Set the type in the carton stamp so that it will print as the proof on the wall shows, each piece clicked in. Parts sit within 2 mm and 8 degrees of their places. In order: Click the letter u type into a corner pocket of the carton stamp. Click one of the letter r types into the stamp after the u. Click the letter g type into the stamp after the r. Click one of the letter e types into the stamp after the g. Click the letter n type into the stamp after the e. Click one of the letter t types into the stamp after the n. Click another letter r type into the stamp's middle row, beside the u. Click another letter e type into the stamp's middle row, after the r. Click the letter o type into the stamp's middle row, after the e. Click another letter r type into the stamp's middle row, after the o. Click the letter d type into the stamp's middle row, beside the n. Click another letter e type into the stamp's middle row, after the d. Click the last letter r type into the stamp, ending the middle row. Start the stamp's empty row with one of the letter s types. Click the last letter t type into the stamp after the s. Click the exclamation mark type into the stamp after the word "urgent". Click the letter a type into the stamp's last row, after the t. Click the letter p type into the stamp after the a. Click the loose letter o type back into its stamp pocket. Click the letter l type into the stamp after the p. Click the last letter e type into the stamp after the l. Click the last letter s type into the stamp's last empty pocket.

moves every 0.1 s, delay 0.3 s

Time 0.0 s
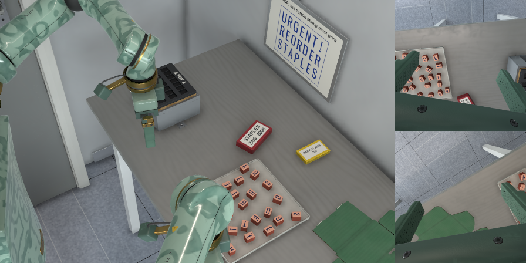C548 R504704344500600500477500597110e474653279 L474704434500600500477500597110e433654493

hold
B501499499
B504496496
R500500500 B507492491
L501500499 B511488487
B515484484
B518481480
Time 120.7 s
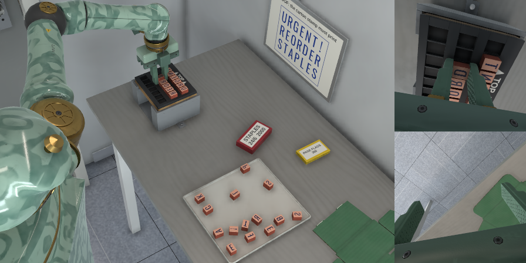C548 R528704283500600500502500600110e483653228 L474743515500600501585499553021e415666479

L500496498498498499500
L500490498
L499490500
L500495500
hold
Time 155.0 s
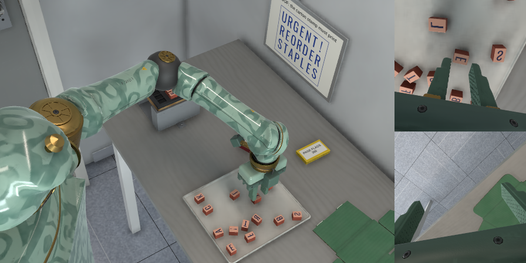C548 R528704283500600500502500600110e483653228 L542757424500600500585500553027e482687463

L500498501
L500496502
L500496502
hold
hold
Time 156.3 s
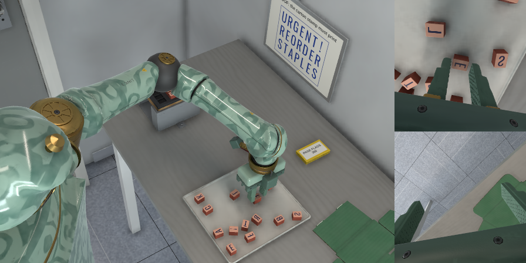C548 R528704283500600500502500600110e483653228 L541761425499600500586501552027e482689463

hold
hold
L499499500500500500473
hold
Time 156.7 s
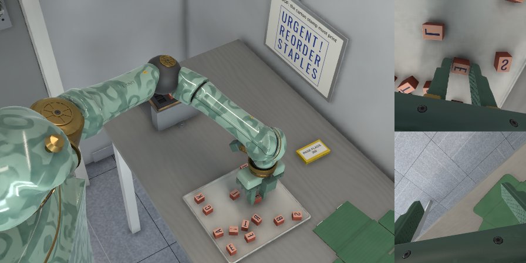C548 R528704283500600500502500600110e483653228 L541764425500600500586500551027e482690462

hold
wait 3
L500486500
L499473501500498500500
L494463508500489500500
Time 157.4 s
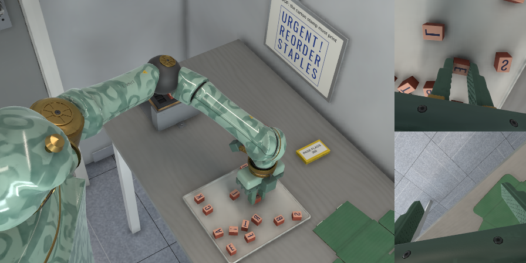C548 R528704283500600500502500600110e483653228 L541764425499600500586500551021e482690462

L488461516500478500500
L478462530500467501500
L469466542499458501500
L464473550499453501500
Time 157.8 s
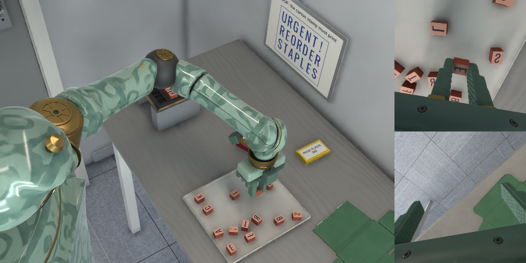C548 R528704283500600500502500600110e483653228 L539752427500600500579500561021e478684467

L462479553500452502500
L461484554500452502500
L460487554500452501500
L460490555500452501500
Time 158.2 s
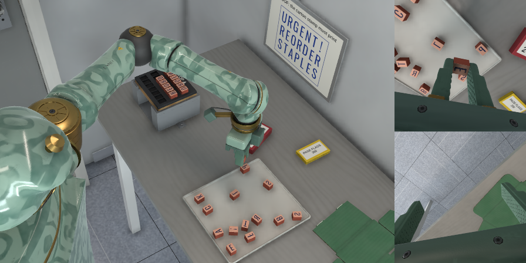C548 R528704283500600500502500600110e483653228 L529740442501600499538500592021e464678475

L460492556500453501500
L460495556500453501500
L460497555500453501500e457499500
L460498555500453501500e463500497
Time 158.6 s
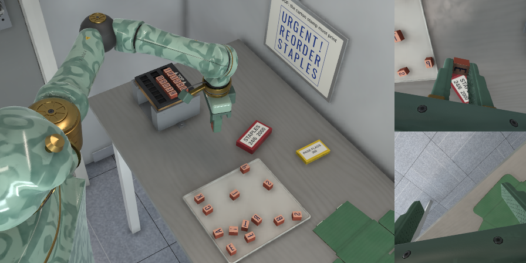C548 R528704283500600500502500600110e483653228 L512734464500600500470501595021e442674481

L460499555500453501500
L460501556500453501500
L462502554500453500500
L465505549501453500500e486497497
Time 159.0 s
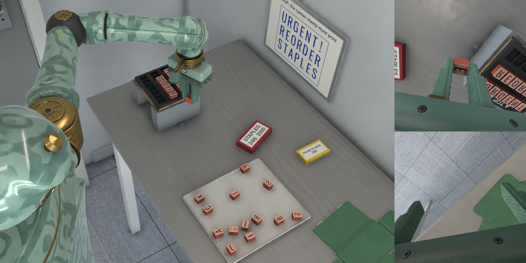C548 R528704283500600500502500600110e483653228 L495732488500600499416500554021e423673481

L470507543501455501500e492500498
L478508531501463501500
L486508520501474500500
L493505509501487500500
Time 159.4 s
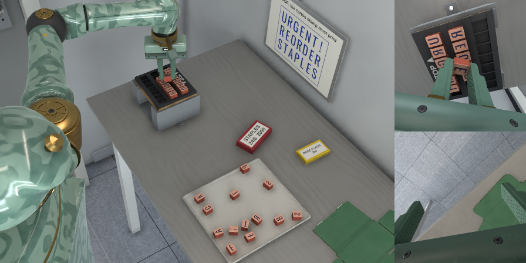C548 R528704283500600500502500600110e483653228 L479734510500600499401500486021e414671479

L498502503500496500500
hold
hold
hold
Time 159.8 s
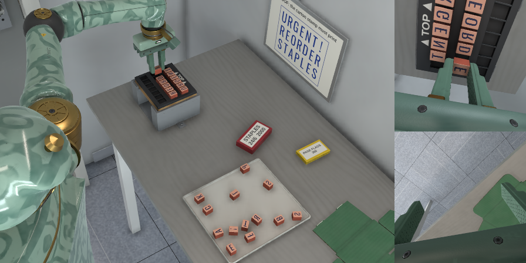C548 R528704283500600500502500600110e483653228 L472737520500600500414500448021e413670479

hold
L499500498
L499501497500499500500
L499505497
L500509499
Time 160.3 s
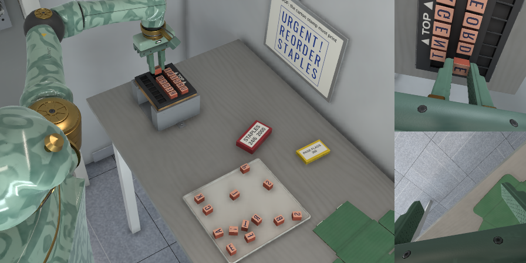C548 R528704283500600500502500600110e483653228 L472737520500600499415499448021e413670479

L500510500
L500509500
L499505500
hold
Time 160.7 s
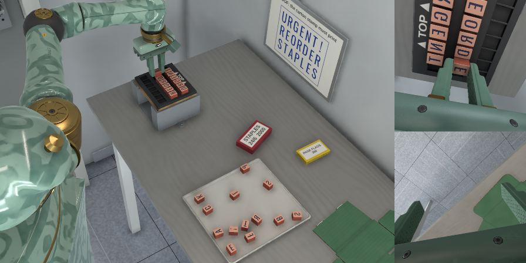C548 R528704283500600500502500600110e483653228 L472740519499600499415499447021e413670479

L499501500
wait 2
L499500500
L499498500
hold
L499499500
L499501500
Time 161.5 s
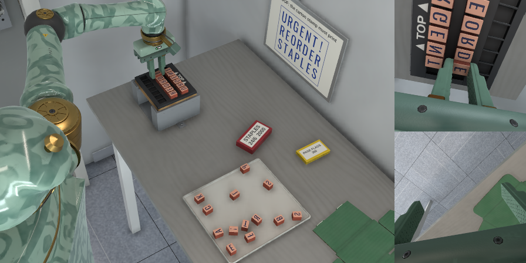C548 R528704283500600500502500600110e483653228 L472741519500600499415500447021e414671479

L499502501
hold
hold
hold
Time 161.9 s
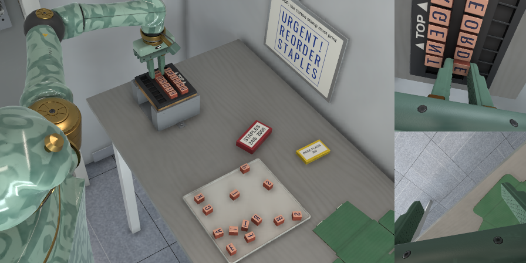C548 R528704283500600500502500600110e483653228 L471741519500600499415499447021e413671479

L500506499
L500512499
L499509500
hold
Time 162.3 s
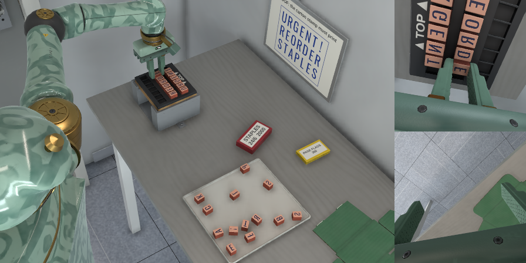C548 R528704283500600500502500600110e483653228 L471742519500600499415499447021e414671479

L499505500
L499501500
L499500500
hold
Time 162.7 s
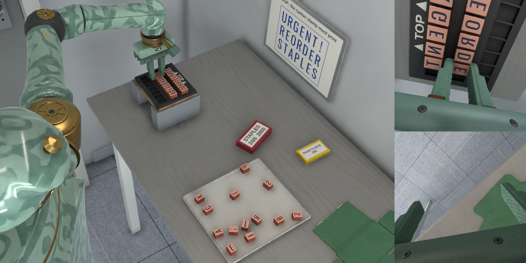C548 R528705283500600500502500600110e483653228 L471743519500600500415500447021e414671479

hold
L499500500500500500510
L499500500500500500506
hold
hold
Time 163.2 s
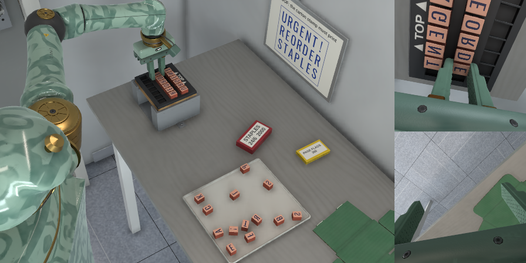C548 R528704283500600500502500600110e483653228 L471743519500600500415500447021e414671479

L500493499e499503500
L500482499
L506479490500503500500
L516487474500507500500
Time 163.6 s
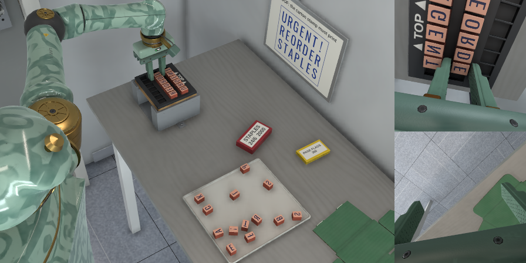C548 R528704283500600500502500600110e483653228 L471743519500600500415500447027e414671479

L526496458500512500500
L532501447500517500500e510503503
L535503442499519500500
L536505440499520500500
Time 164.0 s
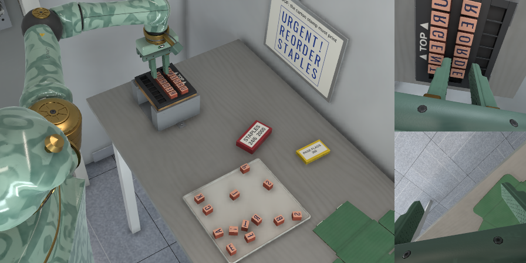C548 R528704283500600500502500600110e483653228 L476736512500600500412500453027e412670479

L536507440499520500500
L536507440499520500500
L536507441500520500500
L536508440500520500500
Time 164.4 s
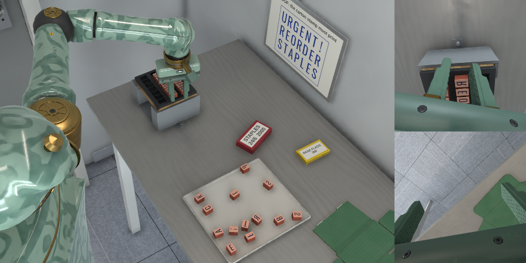C548 R528704283500600500502500600110e483653228 L491738488500600500402500480027e419670480

L536509440499520500500
L536509441499520500500
L536510442499520499500
L536510441500520499500e557512483
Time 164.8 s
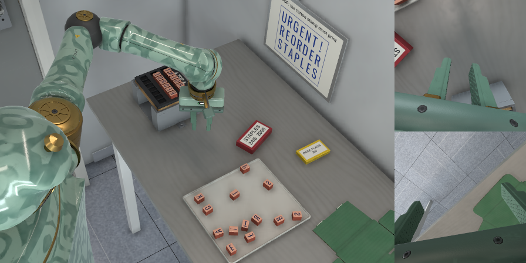C548 R528704283500600500502500600110e483653228 L507741463499600500400499509027e436673482

L535510441500520499500e557509478
L536510442500520499500
L534512445499520499500
L530512450499520499500
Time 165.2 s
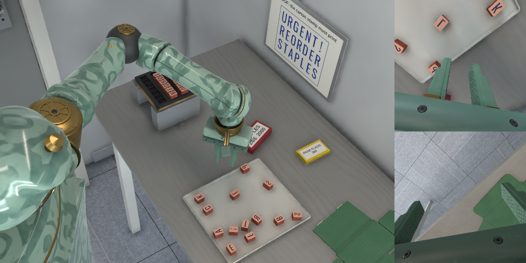C548 R528704284500600500502500600110e483653228 L522746438499600500407499538027e460679477

L524512461499518499500
L516512474500514499500
L508509487500508499500
L503504496
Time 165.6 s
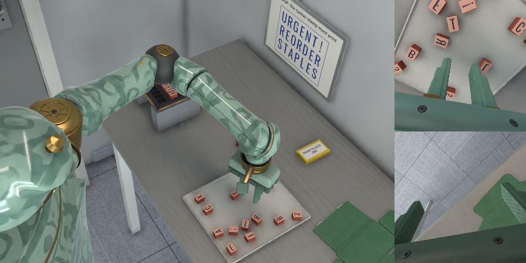C548 R528704283500600500502500600110e483653228 L536751415499600500422499563027e481684464

hold
hold
hold
L499510498
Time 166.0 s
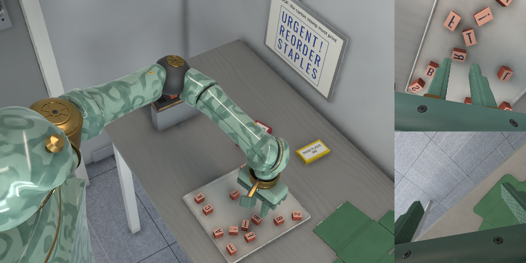C548 R528704283500600500502500600110e483653228 L540754410500600500429500571027e488687458

L499520496
L499520496
L499514499
L499509500
L500506500
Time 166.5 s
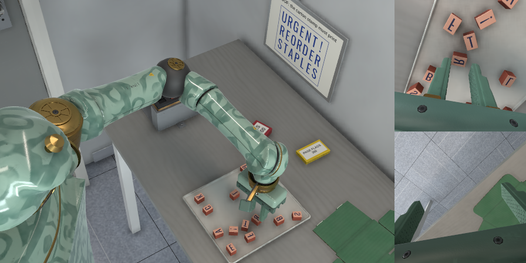C548 R528704283500600500502500600110e483653228 L540759409500600500429500571027e488689457

hold
hold
L499499500500500500473
hold
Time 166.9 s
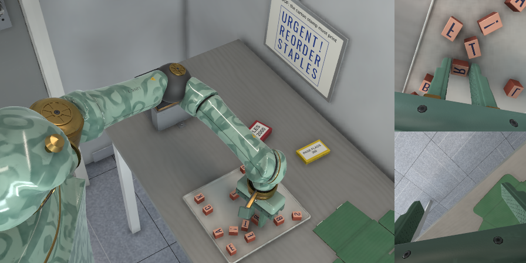C548 R528704283500600500502500600110e483653228 L540764409500600500429500571027e488692457

hold
hold
hold
hold
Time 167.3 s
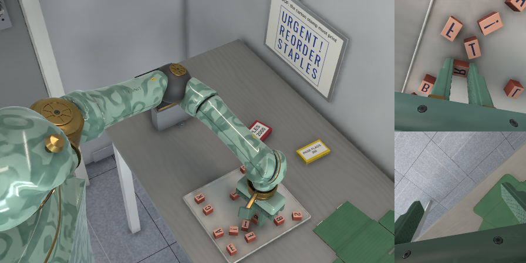C548 R528704283500600500502500600110e483653228 L539764409500600500429500571021e488692457

L500486500
L499472501500501500500
L495462508500506500500
L489459517500512500500
L481460531500518500500
L473463544500522501500
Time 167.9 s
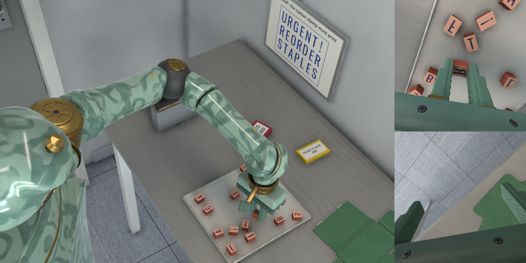C548 R528704283500600500502500600110e483653228 L539756409500600500430500572021e488689458

L467469553500524501500
L465476557501524501500
L464482558501524501500
L464485559500525500500
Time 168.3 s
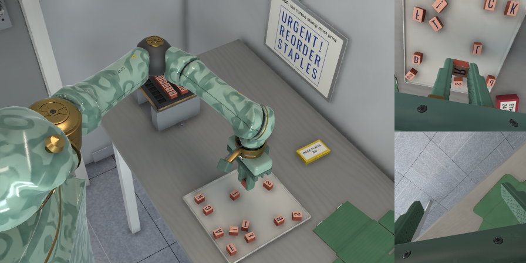C548 R528704283500600500502500600110e483653228 L531740424501600499452501588021e477681468

L464488560500525500500
L463491560501525500500
L463493560501525500500
L463495560501524501500
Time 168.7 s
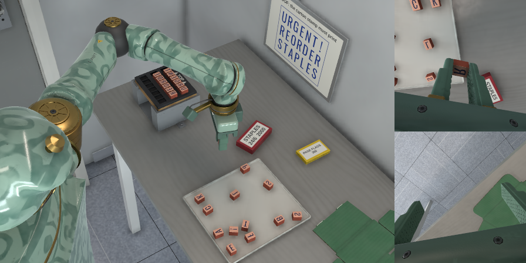C548 R528704283500600500502500600110e483653228 L516732448501600499486501599021e453676479

L463497560501524500500e456494498
L463498561501524500500e459498496
L463500561501524500500e465501495
L464501560501525500500e472504495
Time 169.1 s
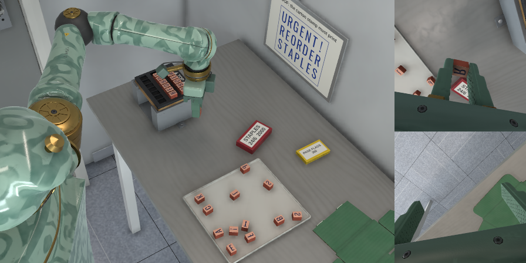C548 R528704283500600500502500600110e483653228 L498729476500600499526501596021e426671481

L464504560501525500500e480506496
L464507559501524500500e484507496
L467509554502524500500e492508498
L472511546502523500500e495509498
